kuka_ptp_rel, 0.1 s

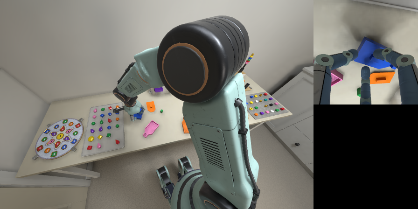R joints -25 19 109 -20 38 71, 432 169 46, 15 -8 -99, 84 -51 17, 33, tips 0 -24 147, 21 12 147, -22 12 146. Torso joints 170. Base. Camera 49 183 612, 57 -22 -79, -37 -93 0

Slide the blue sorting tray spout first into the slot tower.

GRIP(43.4)
SET_index({index_x 1.3, index_y 0.7, index_z 0.9})
SET_middle({middle_x -0.9, middle_y 0.8, middle_z 0.5})
